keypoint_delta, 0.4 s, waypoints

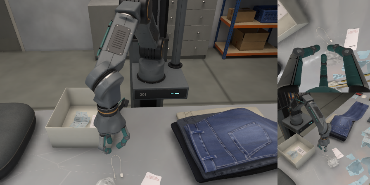R -88 539 456, 0 100 1, 52 0 -85, 24, tips 0 -20 146, 17 10 147, -18 10 147. Camera 664, 0 58 81, 100 0 0

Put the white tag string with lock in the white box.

R526569464490501496509501499t500500500i500500500m499500500
